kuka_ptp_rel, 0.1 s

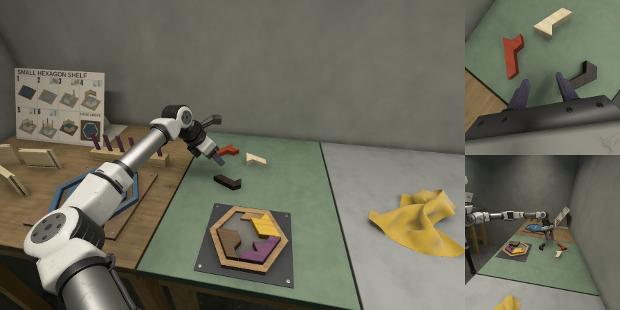R joints -38 86 78 81 83 73 25, 875 -120 61, 20 -48 -86, -92 -40 1, 53. Torso joints 584. Base. Camera 255 -22 531, 78 -20 -59, -25 -97 0

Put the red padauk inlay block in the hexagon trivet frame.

PTP_REL {A1 2.49, A2 -0.75, A3 -1.30, A4 -6.50, A5 -1.57, A6 -0.23, A7 5.64}
